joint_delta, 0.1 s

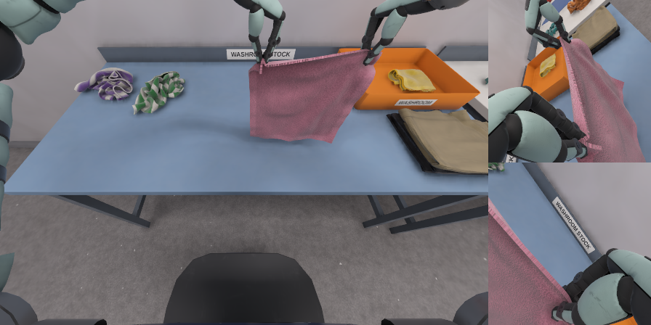R joints 124 87 -87 107 118 -80 59, 543 -255 1102, -1 0 -100, 97 23 -1, 0, tips 12 33 105, 18 41 105, 3 43 105. L joints 116 44 -69 81 132 -78 19, 540 -43 1104, 0 0 -100, -36 93 0, 0, tips 11 -33 105, 18 -43 106, 4 -46 106. Torso joints 174. Base. Head 0 46. Camera 184 -5 1274, 52 0 -85, 0 -100 0

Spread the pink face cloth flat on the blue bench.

R500498499498498500501500t507540475i496473483m501486492 L497503500501501498496500t507461475i497528483m500516491 B500491500
